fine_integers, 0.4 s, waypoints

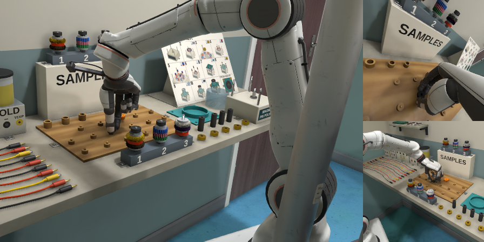R 639 196 21, 0 0 -100, 88 -48 0, 17, tips 21 47 177, 34 85 178, 9 86 178, -14 57 89, -30 56 80. Base. Camera -360 558 463, 80 -49 -36, -49 -87 10
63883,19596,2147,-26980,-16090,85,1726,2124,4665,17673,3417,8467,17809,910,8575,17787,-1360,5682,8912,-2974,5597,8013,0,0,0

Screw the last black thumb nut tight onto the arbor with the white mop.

62212,17398,4972,-26536,-16805,62,241,2246,6153,17250,3204,7659,17601,844,7842,17509,-1404,5779,8365,-2961,5728,7579,0,0,0
